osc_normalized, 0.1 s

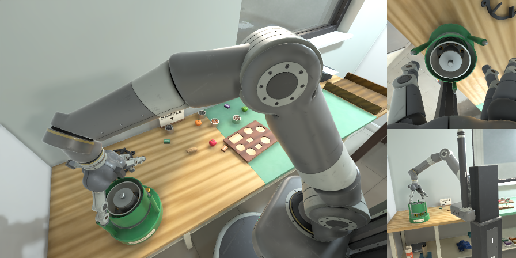R 547 343 226, 0 0 -100, 49 -87 0, 152, tips 0 -90 177, 30 125 157, 0 87 179, -30 125 157. Camera 184 353 767, 48 -50 -72, -74 -67 -4

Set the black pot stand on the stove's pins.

[0.096, -0.051, 0.044, 0.000, 0.000, -0.027, -0.76, 0.000, 0.000, 0.000, 0.000, 0.000, 0.000, 0.000, -0.009, -0.004, 0.000, 0.000, 0.000]
